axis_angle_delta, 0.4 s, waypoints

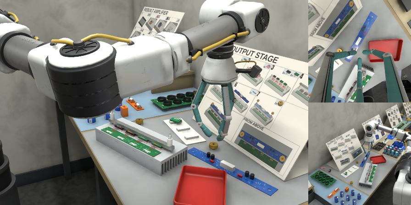R 484 -534 886, 5 0 -100, -99 -10 -5, 22, tips 0 -18 199, 15 9 199, -15 9 199. Base. Camera -59 -1003 1246, 55 75 -36, 80 -59 0

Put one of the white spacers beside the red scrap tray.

position: -6.5 6.5 2.1; rotation: 0.04 1.00 -0.03 2.4; gripper: 2.6; thumb: 0.0 -0.2 0.0; index: 0.1 0.1 0.0; middle: -0.2 0.1 0.1
base: 0.0 0.0 0.0
